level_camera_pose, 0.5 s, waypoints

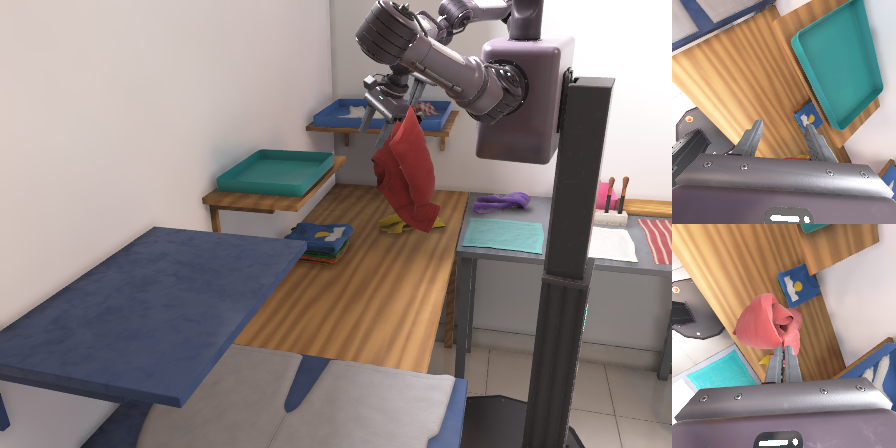R 224 339 1750, -32 94 10, -75 -32 58, 2. L 78 357 1414, -38 91 18, -52 -37 77, 60. Base. Camera 1624, -1 39 92, 100 3 0
R556585687468594510425468558002 L520589603462591518448463577060 B500500500

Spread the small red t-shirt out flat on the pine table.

R556585688467594510425468559000 L520589604462591518448463577060 B461534538
